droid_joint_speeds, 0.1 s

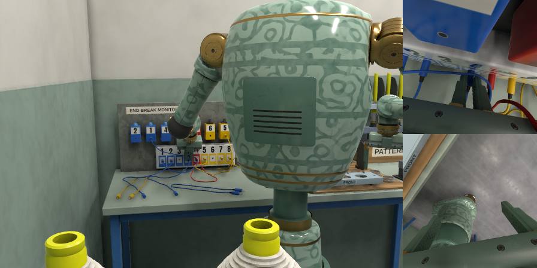R joints 36 50 -57 115 89 -110 90, 362 -242 133, 0 0 -100, 0 -100 0, 110. L joints 7 33 14 77 41 -71 38, 441 582 72, 41 29 -86, 57 -82 -1, 12. Torso joints 415. Base. Camera -1039 -238 470, 88 45 -17, 45 -89 -1

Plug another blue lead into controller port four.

[0.00, 0.00, 0.00, -0.01, 0.00, 0.00, 0.00, 0.00, 0.03, 0.01, 0.00, -0.02, 0.01, -0.02, -0.01, 1.00, 0.000, 0.000, 0.000, 0.00]
